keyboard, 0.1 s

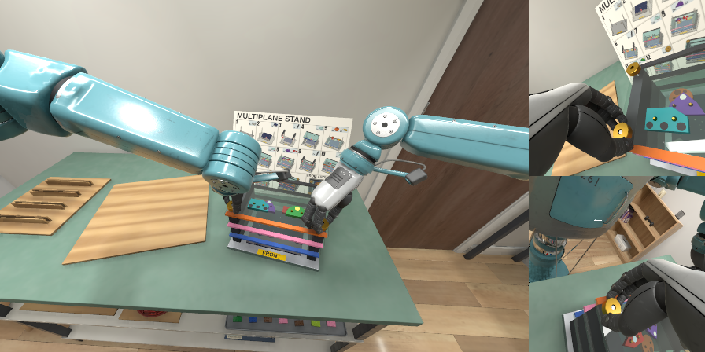R 132 341 250, 1 100 0, -90 0 -45, 21, tips 14 29 124, 25 64 125, 7 66 125. L -78 341 306, -1 100 0, 45 0 -89, 21, tips 15 -28 124, 25 -63 125, 6 -64 125. Base. Head 4 39. Camera 507, 0 63 77, 100 0 0

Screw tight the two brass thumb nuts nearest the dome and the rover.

R> e11 x15 L> e11 x15
